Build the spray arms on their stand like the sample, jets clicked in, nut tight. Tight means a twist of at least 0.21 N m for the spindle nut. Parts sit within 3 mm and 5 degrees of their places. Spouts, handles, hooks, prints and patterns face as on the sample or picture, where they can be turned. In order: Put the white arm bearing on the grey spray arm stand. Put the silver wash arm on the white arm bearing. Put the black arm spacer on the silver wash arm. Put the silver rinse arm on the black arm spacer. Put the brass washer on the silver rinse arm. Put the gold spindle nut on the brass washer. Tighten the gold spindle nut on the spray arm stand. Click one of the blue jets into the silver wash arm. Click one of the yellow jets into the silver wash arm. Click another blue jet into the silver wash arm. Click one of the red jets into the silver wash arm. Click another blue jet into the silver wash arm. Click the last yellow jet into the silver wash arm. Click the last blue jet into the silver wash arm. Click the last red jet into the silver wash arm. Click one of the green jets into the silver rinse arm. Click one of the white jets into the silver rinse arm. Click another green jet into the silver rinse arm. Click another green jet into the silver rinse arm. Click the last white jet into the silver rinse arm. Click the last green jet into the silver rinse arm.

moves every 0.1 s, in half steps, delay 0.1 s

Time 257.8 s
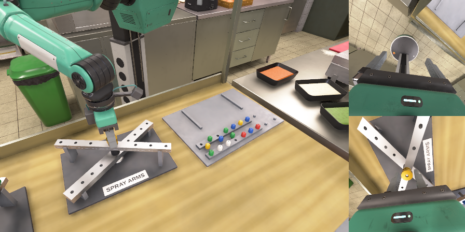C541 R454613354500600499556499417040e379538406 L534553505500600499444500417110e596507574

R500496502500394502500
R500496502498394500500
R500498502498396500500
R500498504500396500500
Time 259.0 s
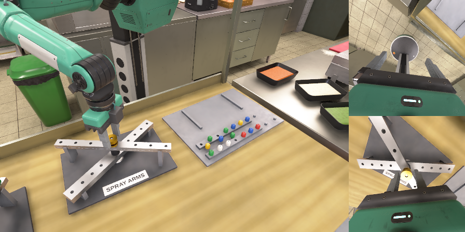C541 R454613354500600500503500600040e379538406 L534553505500600499444500417110e596507574

R500496504498396500500
R498496502500396500500
R500498502500394500500
R500498502500394502500
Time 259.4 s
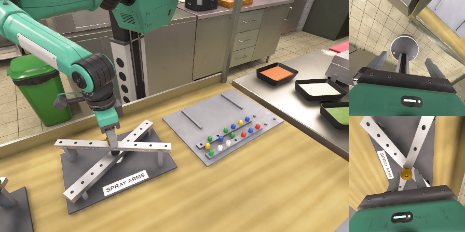C541 R454613354500600500430500571040e379537406 L534553505500600499444500417110e596507574

R500498504498394502500
R500498504498396500500
R498496504500396500500
R498496502500394502500
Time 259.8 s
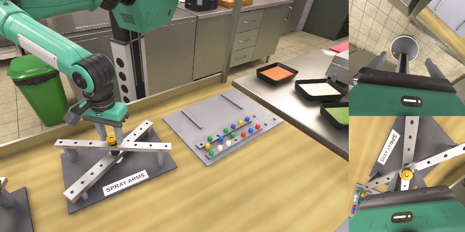C541 R454613354500600499400500509040e379537406 L534553505500600499444500417110e596507574

R500498502500402502500
R500498504500440500500
R500496504500480500500
hold
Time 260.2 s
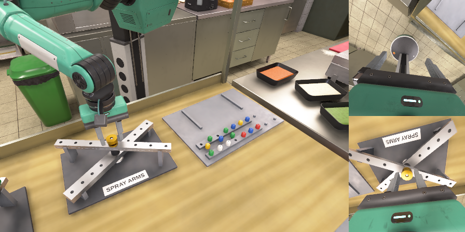C541 R454613354500600500411500454040e379537406 L534553505500600499444500417110e596507574

R500498502500500500460
hold
hold
hold
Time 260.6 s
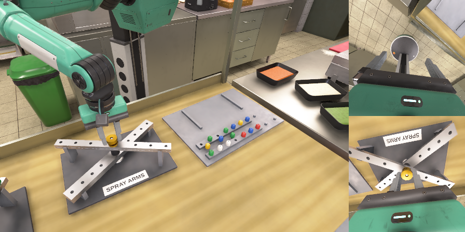C541 R454613354500600500412500453031e379537406 L534553505500600499444500417110e596507574

R500498502500508500500
R500498502500544500500
R500498502500584498500
R500498502500602498500
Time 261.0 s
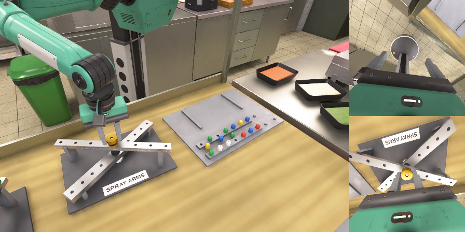C541 R454613354500600500403500475031e379537406 L534553505500600499444500417110e596507574

R500498502500606500500
R500498502500606500500
R500498502500606498500
R500496504500606498500
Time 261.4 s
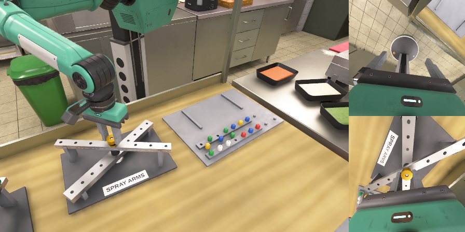C541 R454613354499600500415500553031e379537406 L534553505500600499444500417110e596507574

R498496504500604500500
R498496504500604500500
R498496504498606500500
R498496504500606500500
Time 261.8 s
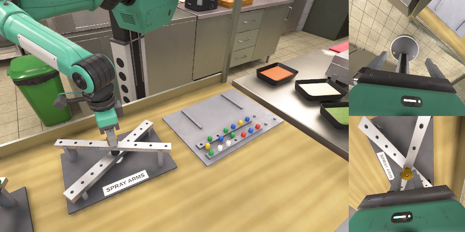C541 R454613354500600500489500599031e379537406 L534553505500600499444500417110e596507574

R498496504500606498500
R498496504500606500500
R498496504500606500500
R498496504500606500500
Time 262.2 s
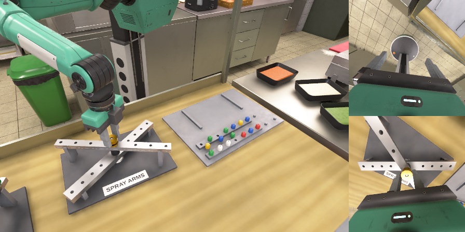C541 R454613354500600500556500583031e379537406 L534553505500600499444500417110e596507574

R497496506500604500500
R499496506500604500500
R499496506502606498500
R499496506502606498500
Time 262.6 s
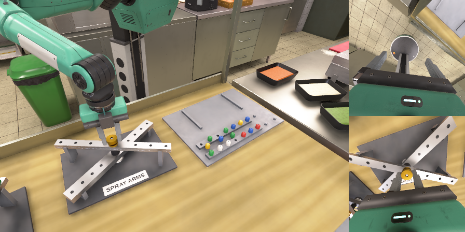C541 R454613354500600499598501517031e379537406 L534553505500600499444500417110e596507574

R499496506502606498500
R499496506500606498500
R499496506500604500500
R499496506500604498500e502514498 Le500502496
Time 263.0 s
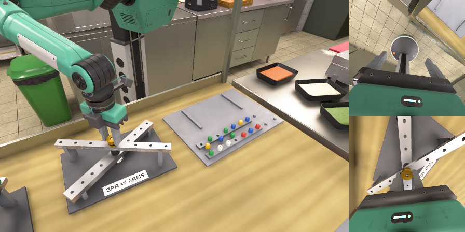C541 R454613354499600499574500433031e379537406 L534553505500600499444500417110e596507575

R500496504500606498500
R500496504502616498500
R500496504500602498500
R500496504500560500500
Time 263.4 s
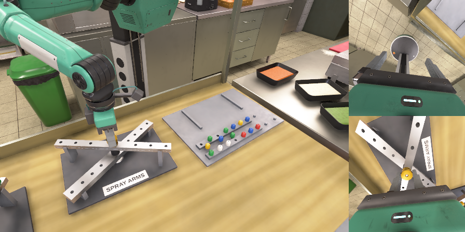C541 R454613354500600500514500401031e379538406 L534553505500600499444500417110e596507574

R500496504500522500500
hold
hold
R500496504500498500510
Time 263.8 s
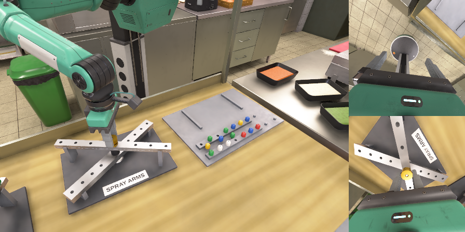C541 R454613354500600499496499400031e379538406 L534553505500600499444500417110e596507574

hold
hold
hold
hold
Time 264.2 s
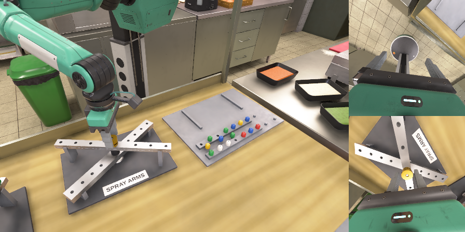C541 R454613354500600500496500400041e379538406 L534553505500600499444500417110e596507574

hold
R500498502500494500500
R500498504500456500500
R500498504500416500500
R500498502498398500500
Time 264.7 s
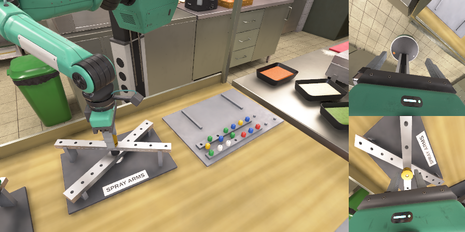C541 R454613354500600500529500404041e379538406 L534553505500600499444500417110e596507574

R500498502498394500500
R498496504500394500500
R498496504500396502500
R498498502498396502500
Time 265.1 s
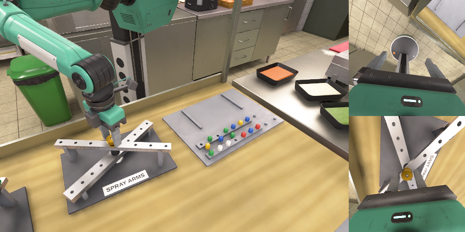C541 R453613354500600500589500454041e379538406 L534553505500600499444500417110e596507574

R500498502498394500500
R500496502500394500500
R500496504500394500500
R500498504500394500500
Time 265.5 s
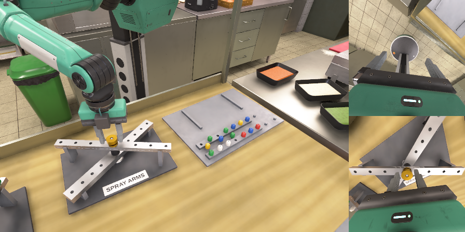C541 R454613354500600500594500533041e379538406 L534553505500600499444500417110e596507574

R500498502498396500500
R500498502498396500500
R498496504500394502500
R500496504500394502500
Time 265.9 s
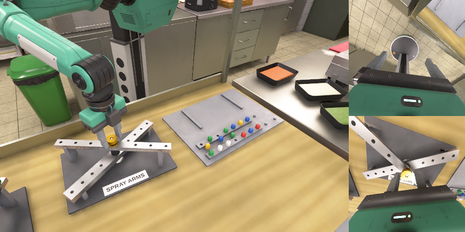C541 R453613354499600500532500595041e379538406 L534553505500600499444500417110e596507574

R500498502500396500500
R500498502500396500500
R500496504498394500500
R500496504498394500500
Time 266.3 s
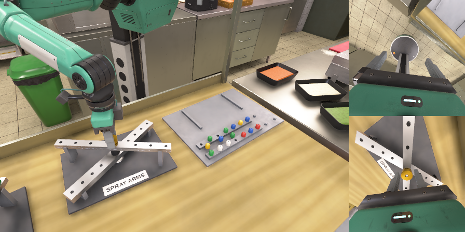C541 R454613354500600499454501589041e379537406 L534553505500600499444500417110e596507574

R498498502500394500500
R498498502500394500500
R500498502500396502500
R500496504498396502500
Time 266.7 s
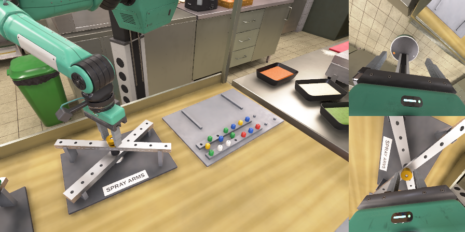C541 R454613354500600500408500538041e379537406 L534553505500600499444500417110e596507574

R500496504500394500500
R500496504500394500500
R500498502500402500500
R498498502500440500500
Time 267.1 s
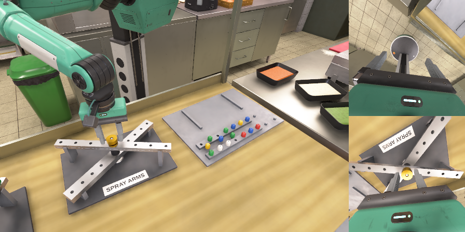C541 R454613354500600500408500462041e379537406 L534553505500600499444500417110e596507574

R498498504500480500500
hold
R500498502498500500460
hold
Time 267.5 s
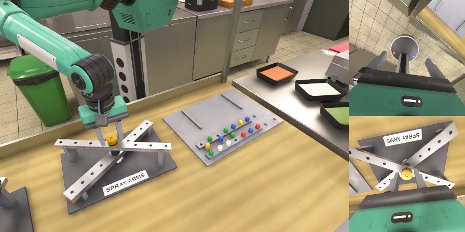C541 R454613354500600500412500453037e379537406 L534553505500600499444500417110e596507574

hold
hold
R500496504500508500500
R500496504500544500500
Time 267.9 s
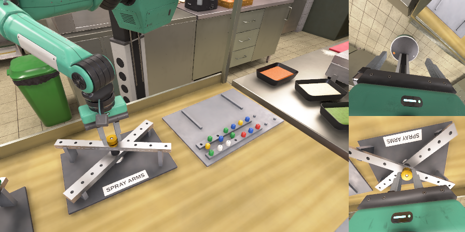C541 R454613354500600499411500455029e379537406 L534553505500600499444500417110e596507574

R500496504500584500500
R500496504500602500500
R500496504502606500500
R500496504502606498500
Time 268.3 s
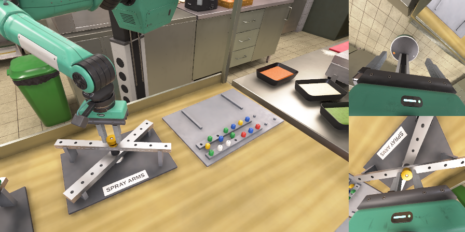C541 R454613354499600499403500525029e379537406 L534553505500600499444500417110e596507574

R500496504500606498500
R498496504500606498500
R498496504500604498500
R498496504500604498500
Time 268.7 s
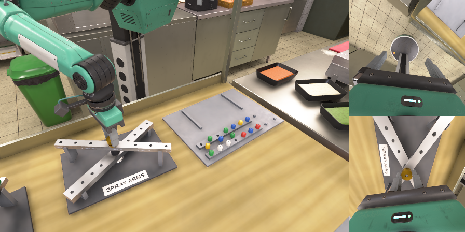C541 R454613354499600499459500591029e379537406 L534553505500600499444500417110e596507574

R498496504500606498500
R498496504500606498500
R498496504500606498500
R498496504500606498500
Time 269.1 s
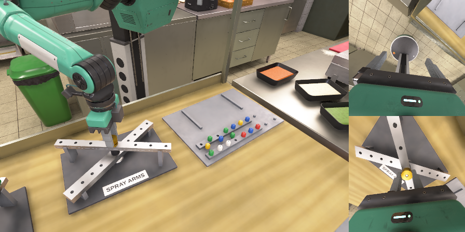C541 R454613354500600499528501596029e379537406 L534553505500600499444500417110e596507574

R498496504500606498500
R498496504500606498500
R498496504500606498500
R500496504502606498500
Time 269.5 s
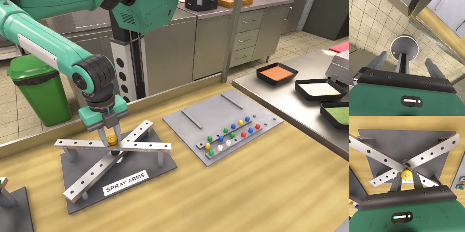C541 R454613354500600499589501546029e379537406 L534553505500600499444500417110e596507574

R500496504502604498500
R500496504500604498500
R500496504500606498500
R500496504500606498500
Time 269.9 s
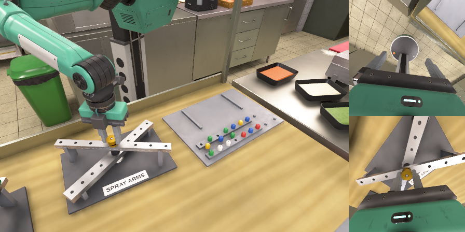C541 R454613354499600499595500468029e379537406 L534553505500600499444500417110e596507574

R500496504500606498500
R500496504500606498500
R500494504500606498500
R500494504500606498500e500510500 Le500500498
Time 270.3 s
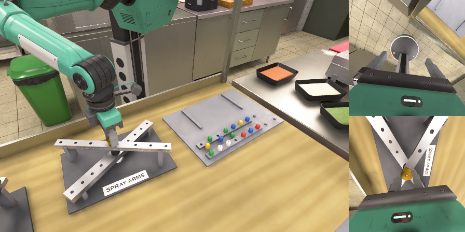C541 R454613354499600500542500409029e379537406 L534553505500600499444500417110e596507574

R500494504500598498500
R500494504500564498500
hold
hold
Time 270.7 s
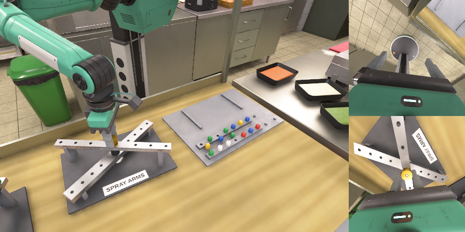C541 R454613354499600500496500400029e379538406 L534553505500600499444500417110e596507575

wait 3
R500492504
hold
hold
R500492504500500498512
hold
hold
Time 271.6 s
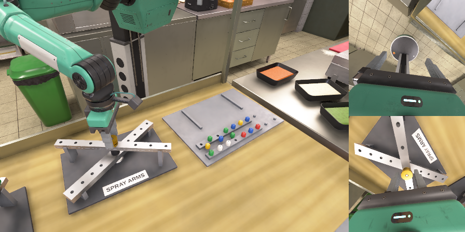C541 R454613354500600500496500400041e379538406 L534553505500600499444500417110e596507575

hold
hold
hold
R500498504498476500500
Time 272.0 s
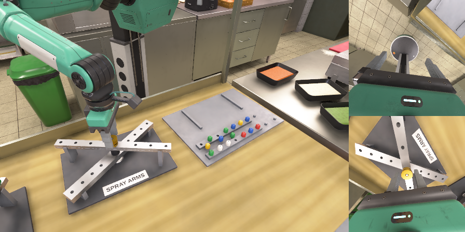C541 R454613354500600500499500400041e379538406 L534553505500600499444500417110e596507574

R500498504498434500500
R500498504500406502500
R500498502500396502500
R498498502498394500500
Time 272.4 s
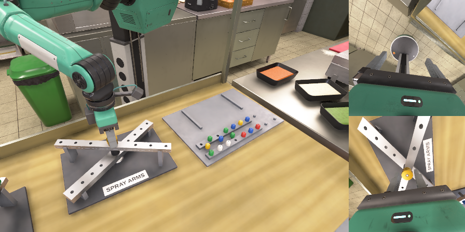C541 R454613354499600500556500417041e379538406 L534553505500600499444500417110e596507575

R498496502498394500500
R500496504500394500500
R500498504500396500500
R500498502498396500500
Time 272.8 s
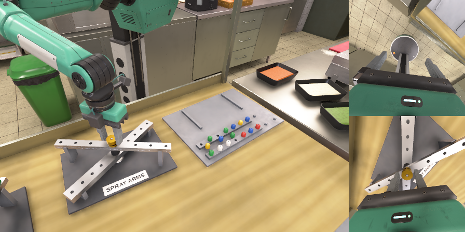C541 R454613354500600500599500483041e379538406 L534553505500600499444500417110e596507574

R500496502498394500500
R500496504500394502500
R498498504500394502500
R500498502498396500500
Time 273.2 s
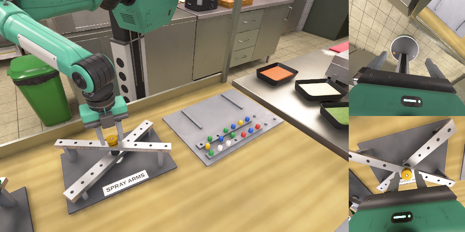C541 R454613354499600500580501560041e379538406 L534553505500600499444500417110e596507574

R500496502498396500500
R500496504500394500500
R500498504500394500500
R500498502500394500500
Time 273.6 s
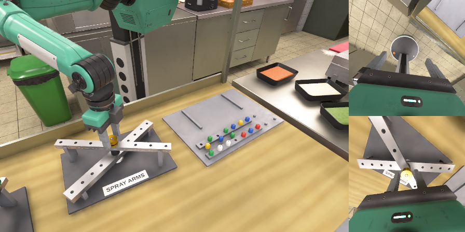C541 R454613354500600500513500599041e379537406 L534553505500600499444500417110e596507574

R498496502498396502500
R498498504498396500500
R500498504500394500500
R500496502500394502500
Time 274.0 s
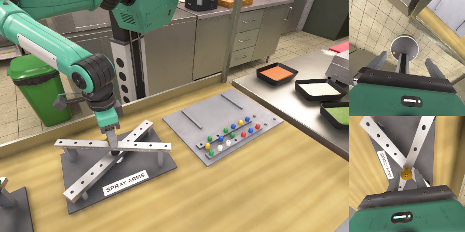C541 R454613354500600500437500578041e379537406 L534553505500600499444500417110e596507574

R500496502500394502500
R500498502500394500500
R500498504500396500500
R498496504498396500500
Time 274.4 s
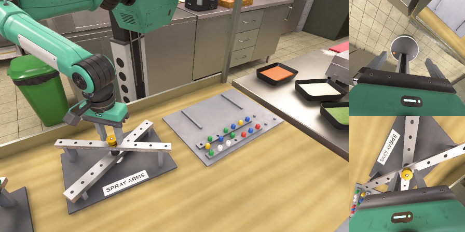C541 R454613354500600500400500509041e379537406 L534553505500600499444500417110e596507574

R498496504498394500500
R500498502500418500500
R500498502500462500500
hold
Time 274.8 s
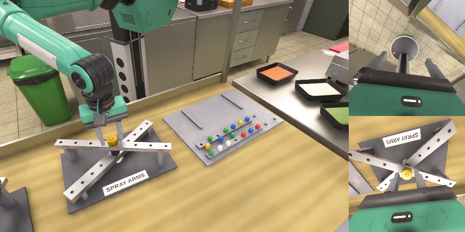C541 R454613354500600500412500453041e379537406 L534553505500600499444500417110e596507574

hold
R500498504500500500460
hold
hold
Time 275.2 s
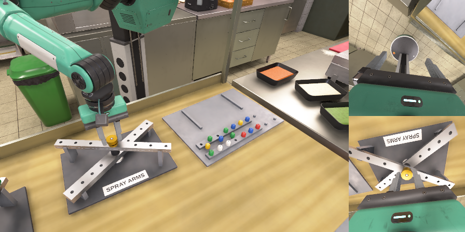C541 R454613354500600500412500453031e379537406 L534553505500600499444500417110e596507574

hold
R500498504500524500500
R500498504500568500500
R500498504500596500500
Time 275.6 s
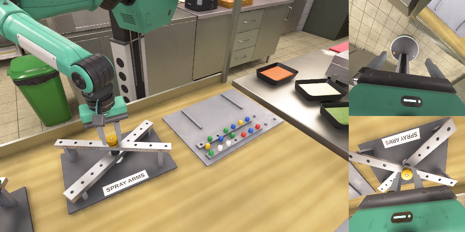C541 R454613354500600499403500476031e379537406 L534553505500600499444500417110e596507574

R500498504500604500500
R500496502500604500500
R500496504500606498500
R498496504500606498500
